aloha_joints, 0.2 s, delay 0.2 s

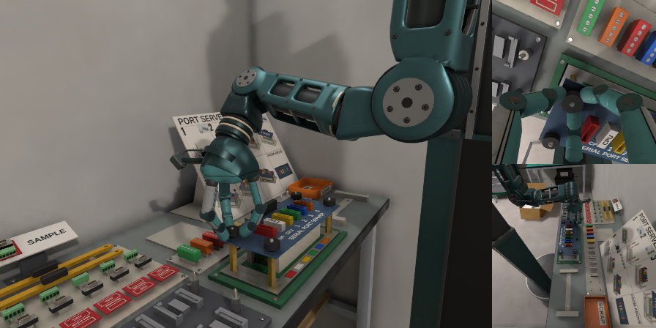R joints 66 -4 106 40 -100 96, 254 -217 90, -1 0 -100, -90 -44 0, 20, tips 0 -20 151, 15 9 151, -16 9 151. Torso joints 813. Base. Camera 415 270 320, -35 -91 -22, -93 37 -3
[1.149, -0.078, 1.848, 0.706, -1.746, 1.681, 0.14, 0.000, -0.020, 0.151, 0.015, 0.009, 0.151, -0.016, 0.009, 0.151, 0.813, 0.000, 0.000, 0.000]

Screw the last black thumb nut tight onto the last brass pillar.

[1.035, -0.240, 1.997, 0.402, -1.185, 2.496, 0.04, 0.000, -0.015, 0.149, 0.009, 0.005, 0.149, -0.010, 0.006, 0.149, 0.813, 0.000, 0.000, 0.000]
